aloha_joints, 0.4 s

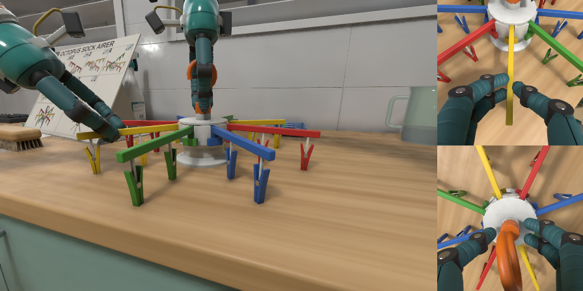R joints 114 29 -63 70 90 -103 59, 540 26 993, 1 0 -100, 99 12 1, 36, tips 0 -27 145, 12 26 147, -12 26 147. L joints 83 89 -60 123 105 -45 74, 479 158 954, 27 -60 -75, -91 -41 0, 2, tips 0 10 145, 12 -9 146, -12 -9 147. Torso joints 421. Base. Head 0 14. Camera 195 0 1002, 97 0 -25, 0 -100 0
[1.453, 1.556, -1.040, 2.140, 1.834, -0.780, 1.289, 0.02, 0.000, 0.010, 0.145, 0.012, -0.009, 0.146, -0.012, -0.009, 0.147, 1.991, 0.500, -1.097, 1.224, 1.572, -1.790, 1.037, 0.28, 0.000, -0.027, 0.145, 0.012, 0.026, 0.147, -0.012, 0.026, 0.147, 0.421, 0.000, 0.000, 0.000, -0.001, 0.250]

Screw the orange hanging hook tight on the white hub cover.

[1.453, 1.555, -1.041, 2.140, 1.834, -0.781, 1.290, 0.00, 0.000, 0.000, 0.141, 0.012, -0.002, 0.144, -0.012, 0.000, 0.144, 1.982, 0.499, -1.081, 1.227, 1.562, -1.800, 0.070, 0.29, 0.000, -0.027, 0.145, 0.012, 0.026, 0.147, -0.012, 0.027, 0.146, 0.421, 0.000, 0.000, 0.000, 0.000, 0.250]
